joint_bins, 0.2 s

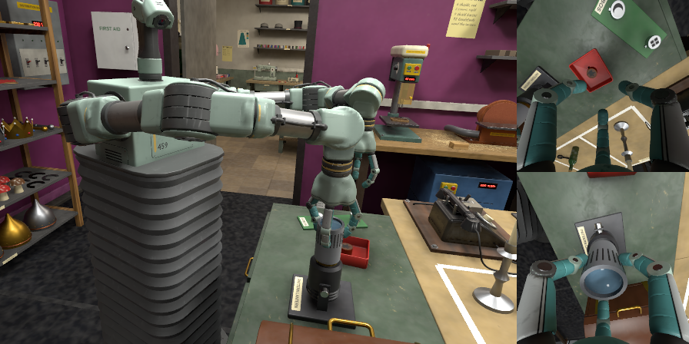R joints 103 9 -109 64 -95 92 -136, 598 -22 191, 0 9 -100, 94 -35 -3, 51, tips 0 -33 146, 29 17 146, -29 18 146. L joints 94 39 -83 83 -132 124 104, 565 255 224, 0 0 -100, -22 98 0, 54, tips 0 35 146, 31 -18 147, -30 -17 146. Torso joints 425. Base. Camera 792 -657 566, -49 80 -35, 85 53 4

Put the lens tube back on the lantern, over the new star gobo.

129 124 125 127 126 130 129 64 128 128 128 128 128 128 128 128 128 128 128 128 128 128 128 128 98 128 128 128 128 128 128 128 128 128 128 128 128 128
